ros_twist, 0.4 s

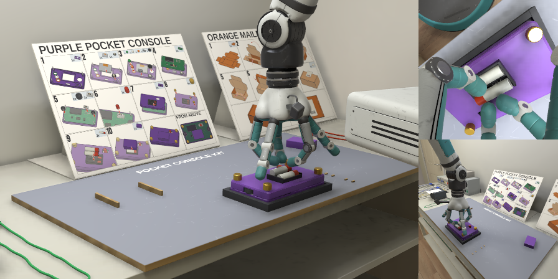R 376 174 71, -8 -4 -100, 96 28 -8, 18, tips 0 -17 133, 108 -35 134, 10 14 133, -10 14 133, -109 -35 133. Base. Camera -617 859 424, 86 -45 -25, -46 -89 2

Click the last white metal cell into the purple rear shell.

twist: {linear: {x: -0.010, y: -0.002, z: -0.003}, angular: {x: 0.07, y: -0.14, z: 0.02}}
gripper: {position: 0.018}
thumb: {thumb_x: 0.000, thumb_y: 0.000, thumb_z: 0.000}
index: {index_x: 0.004, index_y: -0.002, index_z: -0.003}
middle: {middle_x: 0.000, middle_y: 0.000, middle_z: 0.000}
ring: {ring_x: 0.000, ring_y: 0.000, ring_z: 0.000}
little: {little_x: -0.005, little_y: -0.001, little_z: -0.005}
cmd_vel: {linear: {x: 0.000, y: 0.000}, angular: {z: 0.000}}
